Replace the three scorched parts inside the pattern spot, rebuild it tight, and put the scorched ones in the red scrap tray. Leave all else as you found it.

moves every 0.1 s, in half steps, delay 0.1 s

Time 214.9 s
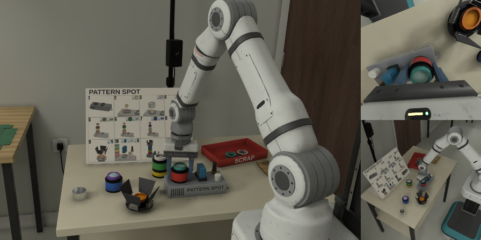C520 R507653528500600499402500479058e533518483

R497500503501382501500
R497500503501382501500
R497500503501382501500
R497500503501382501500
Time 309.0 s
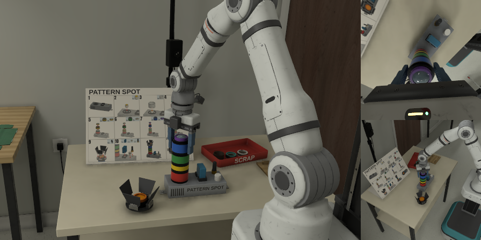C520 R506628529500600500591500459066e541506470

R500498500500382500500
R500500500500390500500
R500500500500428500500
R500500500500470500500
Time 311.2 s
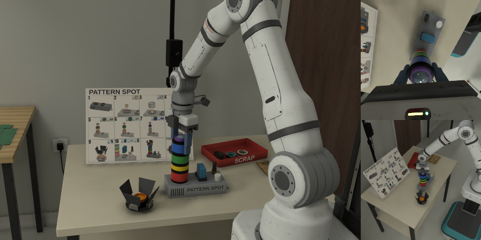C520 R506628529500600500542500409058e541506470

R500500500500618500500
R500500500500618500500
R500500500500618503500
R500500500500618503500
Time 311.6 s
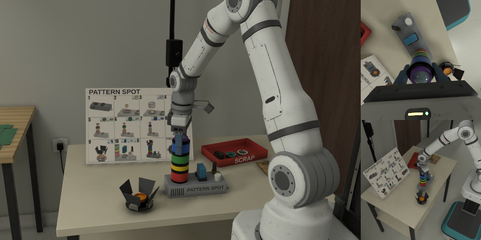C520 R506628529501600500461500408058e541506470

R500500500501618501500
R500500500501620501500
R499500501500620503500
R499500501501618501500
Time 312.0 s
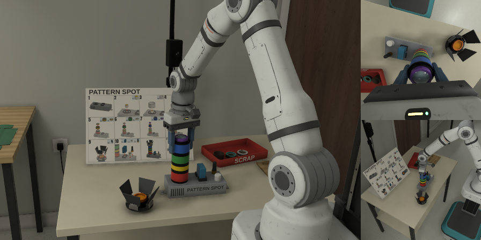C520 R506628529501600500405500468058e541506470

R499500501501618501500
R500500500501618501500
R500500500501618501500
R500500500501618501500
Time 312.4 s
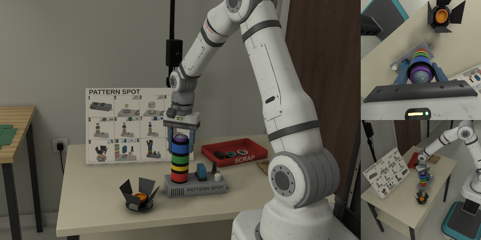C520 R506628529500600500413501549058e541506470

R500500500501618501500
R500500500501618501500
R500500500501618501500
R500500500500620500500
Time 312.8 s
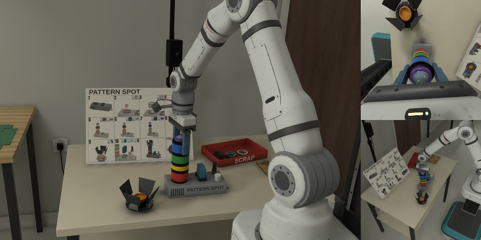C520 R506628529500600500478500597058e541506470

R500500500500620500500
R500500500500618500500
R500500500500610500500
R500500500500572500500
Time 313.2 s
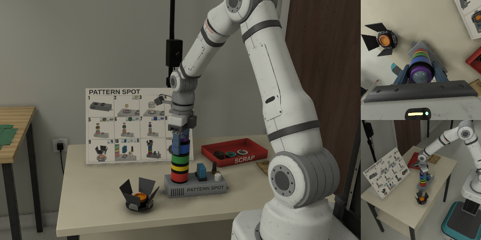C520 R506628529500600500557500582058e541506470

hold
hold
R500500500500500500500
R500500500500500500510
R500500500500500500508
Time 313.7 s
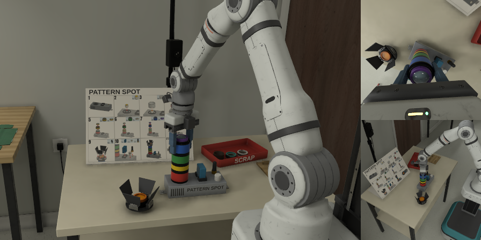C520 R506628529500600500574500567058e541506470

hold
hold
R500500500500492500500
R500500500500454500500
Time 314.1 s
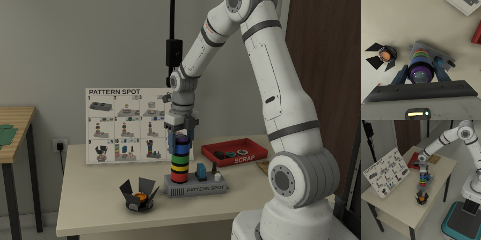C520 R506628529500600500574500568066e541506470

R500500500501412499500
R500498500501388499500
R500498500500384500500
R500500500500384500500
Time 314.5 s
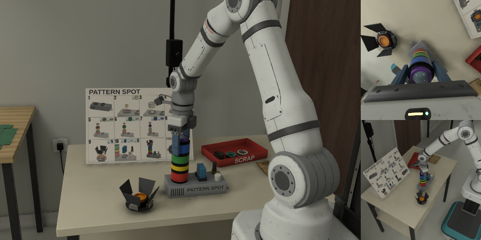C520 R506628529501600500521500598066e541506470

R500500500500384500500
R500500500500382500500
R500500500500390500500
R500500500500430500500
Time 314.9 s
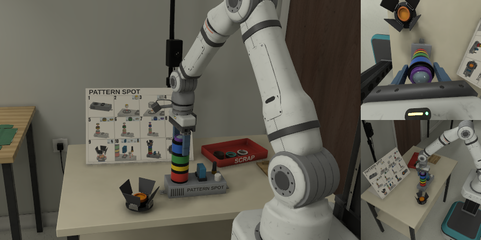C520 R506628529500600500443500582066e541506470

R500500500500472500500
hold
hold
R500500500500500500460
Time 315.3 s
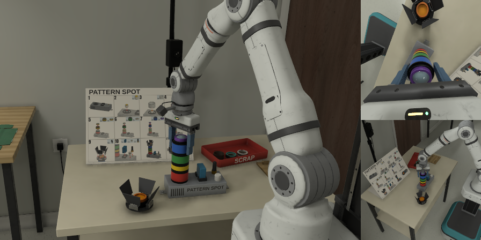C520 R506628529500600500426500568066e541506470

R500500500500500500460
R500500500500500500460
R500498500500500500460
R500500500500500500490
R500500500500500500490
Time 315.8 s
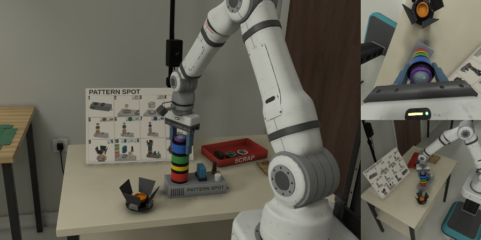C520 R506629529500600500426500568058e541506470

R500500500500506500490
R500500500500532500500
R500500500500560500500
R500500500500576500500
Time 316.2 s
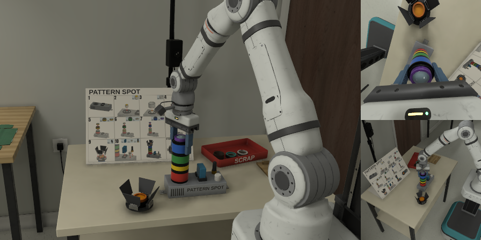C520 R506629529500600500442500582058e541506470

R500500500500580500500
R500500500500582500500
R500500500500580500500
R500500500500578500500
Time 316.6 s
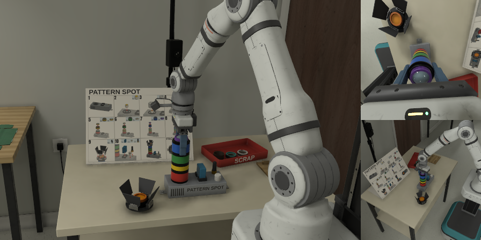C520 R507629529500600500495500600058e541506470

R500500500500576500500
R499500501501570501500
R500500500501562501500
R500500500501550501500
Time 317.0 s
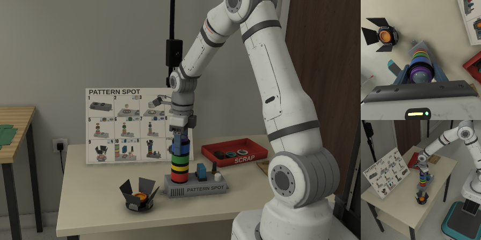C520 R506629529500600500539500592058e541506470

R500500500500540500500
R499500501500532500500
hold
hold
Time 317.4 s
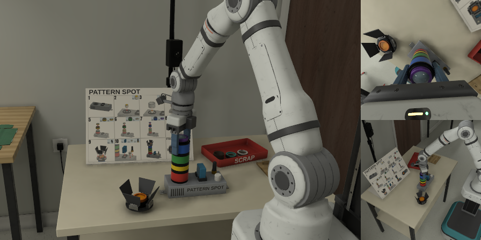C520 R506629529500600500552500585059e541506470

hold
R500500500500508500540
R500500500500508500540
R500500500500508500540
R500500500500506500540
hold
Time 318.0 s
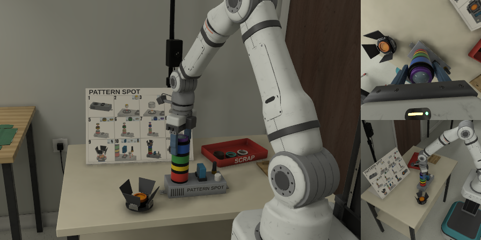C520 R506629529500600500555500584076e541506470

hold
hold
hold
R501484499
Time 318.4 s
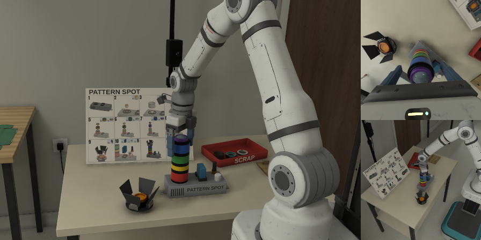C520 R506629529500600500555500583102e541506470

R501458499
R500430500
R499416499500496500500
R490422490500484500500
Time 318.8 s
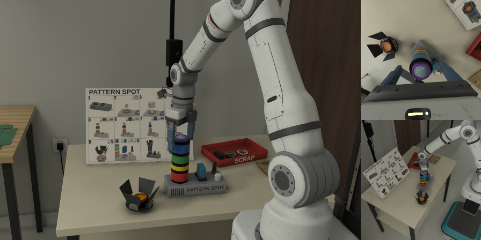C520 R506619529500600500555500583102e544502464

R473438477500468500500
R448468456500450500500
R423498438500434500500
R410530426500426500500
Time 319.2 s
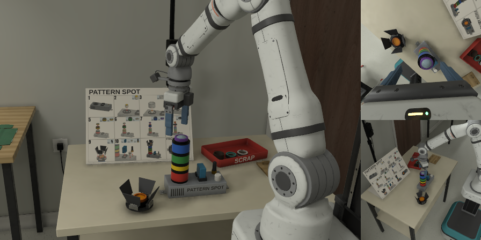C520 R499608523500600500531500595102e543500457

R410556426500426500500
R419580434500432500500
R431600445500440500500
R449610460500452500500
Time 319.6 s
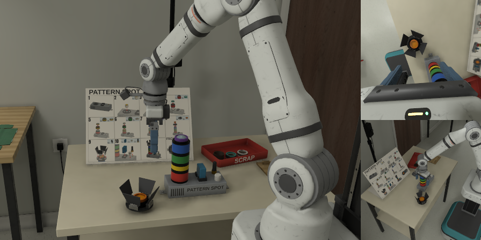C520 R482621508500600501481500598102e531504458

R468608475499466501500
R487590488499480501500
R496566496
R499538499500498500500
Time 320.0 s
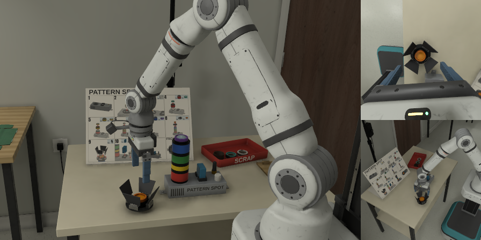C520 R476641503500600500460500592102e521512464

R500516500
hold
hold
hold
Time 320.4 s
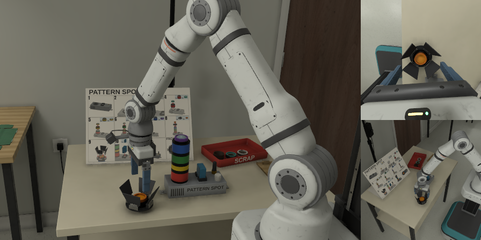C520 R476645503500600500460500592102e520513465

hold
R497520500
R496540499
R496556499
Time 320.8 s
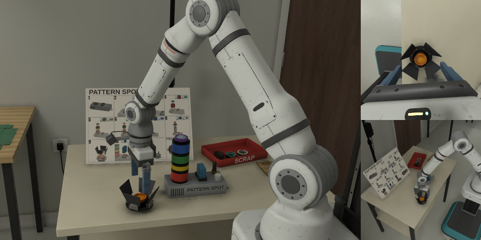C520 R476648503500600500460500592102e518515466

R499558499
R500560500
R500560500
R500550500
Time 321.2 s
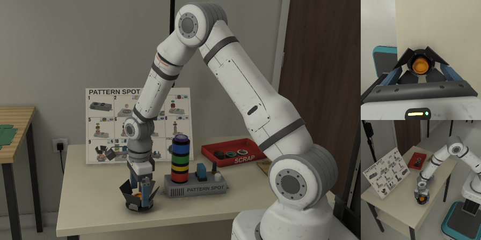C520 R475661503500600500460500592102e512523471

R500536500
R500518500
hold
hold
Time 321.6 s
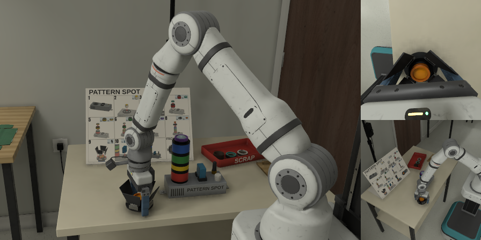C520 R475666503500600500460500592102e510526473

hold
R501498501500500500460
R501500501500500500460
R500500500500500500460
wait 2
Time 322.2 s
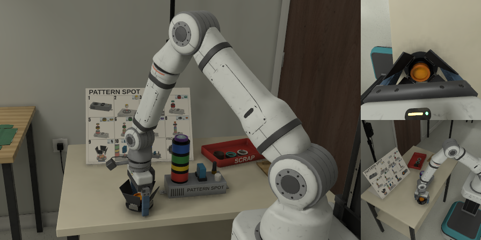C520 R475665503500600500460500592102e510526473

hold
R500500500500500500460
R500500500500500500460
R500500500500500500490
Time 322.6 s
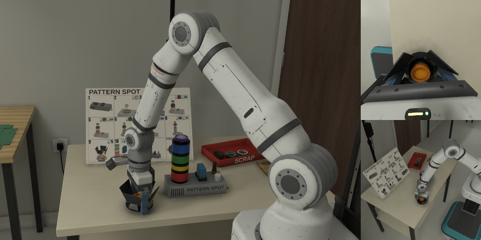C520 R475665503500600500460500592085e510526473

R500500500500500500490
R500484500500500500490
R500458500501498501500
R501424501501496501500
R506394503500492500500
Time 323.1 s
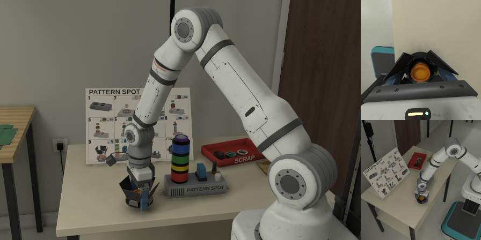C520 R475658503500600501459499591085e514521470

R510378507500488500500
R516374512500486500500
R522376518499486499500
R527380523499484499500
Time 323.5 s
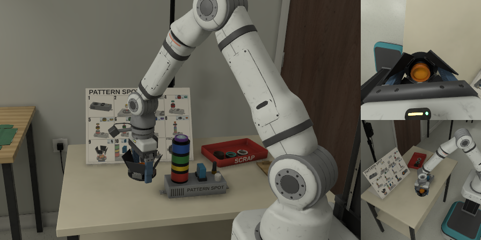C520 R478633505500600500450499587085e527508461

R536384529500482500500
R546390536500480500500
R558400547501478499500
R569414555501474499500
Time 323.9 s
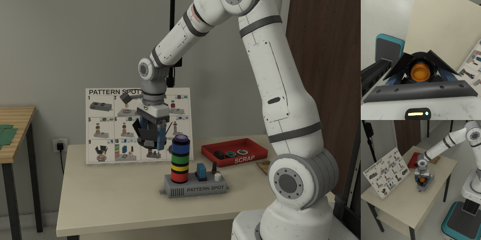C520 R487610513499600500439499579085e539500455

R577438562500470500500
R581466566499466499500
R571502559500466497500
R552534544501468499500
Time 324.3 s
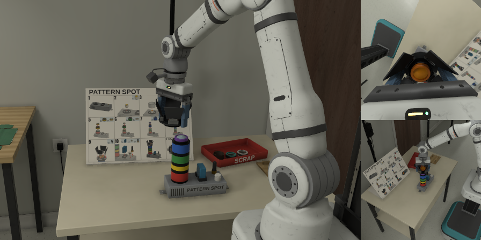C520 R503603526500600500422500563085e547499457

R530548523501474499500
R513548510
R502532504500496500500
R500514500
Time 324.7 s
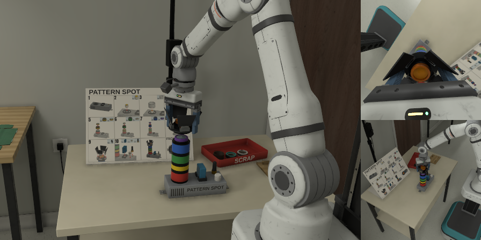C520 R507612529500600500415500553085e545501462

R500502500
hold
hold
R499510499
R499522499
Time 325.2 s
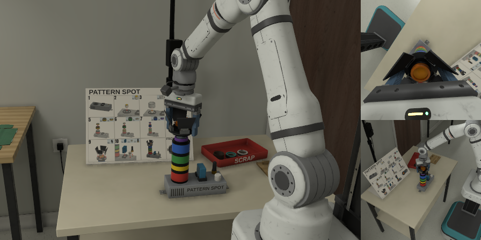C520 R507612529500600500415500553085e545501463

R499526499
R500522500
R501518499
R500512500
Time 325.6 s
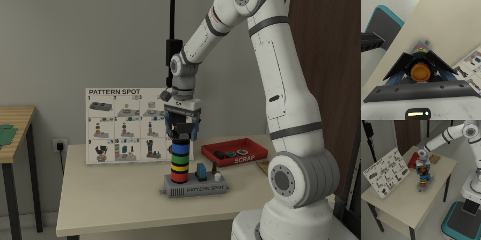C520 R506617529500600500415500553085e544503465

R499506501
hold
R500502500
hold
R500504500
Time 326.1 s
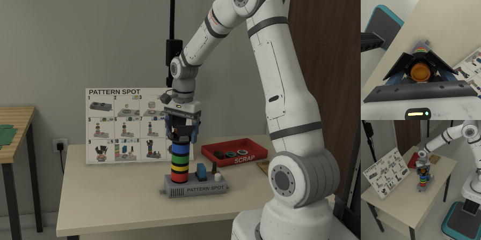C520 R506618529500600500415500553085e544503465

R500508500
R500512500
R500518500
R500524500
R500528500
R500532500
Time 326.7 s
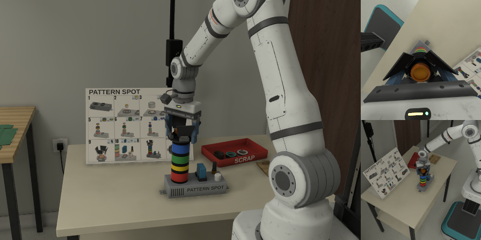C520 R506619529500600500415499553085e543503465

R500532500
hold
hold
hold
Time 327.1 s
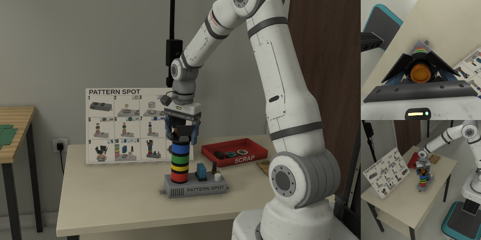C520 R506620529499600501415499553085e543503466

R501516499
R501508499
R501500499
R501496499
R500494500
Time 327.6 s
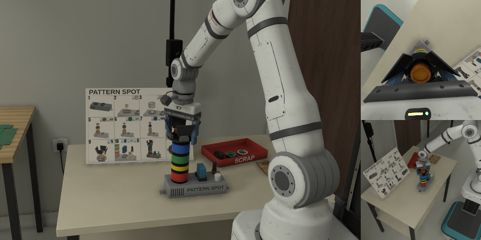C520 R506619529500600500415500553085e544503465

R500496500
hold
hold
R500502500
R500504500
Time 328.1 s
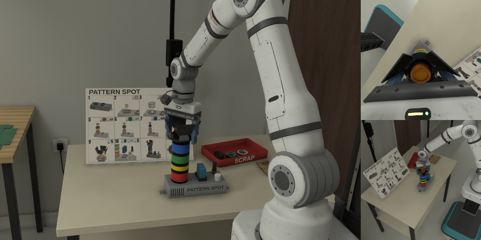C520 R506619529500600500415500553085e543503466

hold
hold
R500502500500500500513
hold
hold
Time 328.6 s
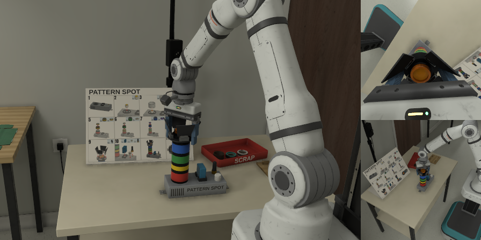C520 R506620529500600500415500553089e543503466

hold
hold
R500490500
R500480500
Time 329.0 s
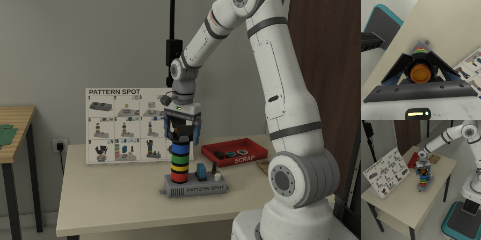C520 R506619529500600500415500553098e544503465

R500474500
R500478500
R500486500
hold
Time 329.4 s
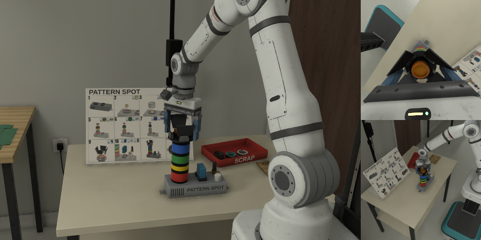C520 R506615529500600500415500553098e545502463

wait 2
R500502500500500500477
hold
R500500500
hold
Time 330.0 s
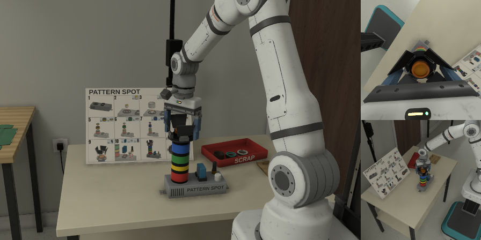C520 R506615529500600500415500553090e545502463

hold
hold
R500504500
R500512500
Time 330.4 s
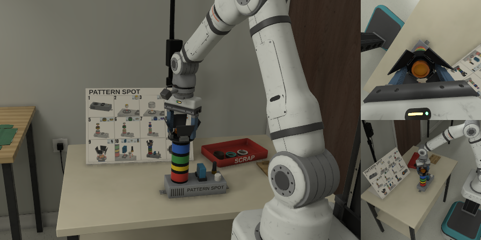C520 R506615529500600500415500553075e545502464

R500518500
R500520500
R500528500
R500534500
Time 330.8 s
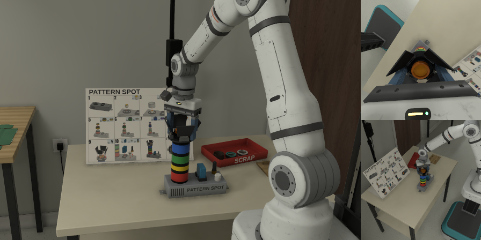C520 R507616529500600500415500553075e544502464

R500538500
hold
hold
R500524500
